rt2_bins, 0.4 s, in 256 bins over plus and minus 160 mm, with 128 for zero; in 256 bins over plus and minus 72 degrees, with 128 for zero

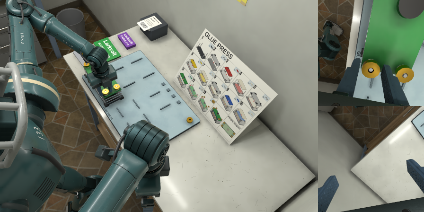R 404 -102 437, 0 0 -100, 0 100 0, 110. L 252 409 107, 1 0 -100, 88 47 1, 35. Base. Camera 394 -297 1054, 7 54 -84, 100 -8 4

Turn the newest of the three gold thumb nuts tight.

0 128 128 128 128 128 128 0 128 128 128 128 129 152 191 128 128 128
